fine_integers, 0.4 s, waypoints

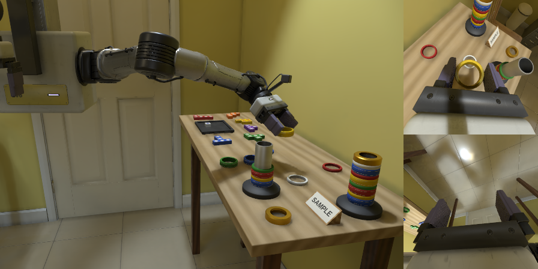R 441 84 275, 0 0 -100, 0 -100 0, 94. L 297 795 146, 65 51 -57, 62 -79 0, 57. Base. Camera 1143 534 394, -95 3 -31, 3 100 1
44085,8364,27470,31413,2,-3,9400,29659,79506,14555,-24063,-8287,-12546,5651,0,0,0

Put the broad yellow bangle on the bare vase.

44090,8358,27479,31419,2,0,9400,40588,71373,16953,-25593,-5680,-13286,5051,1,-5,0
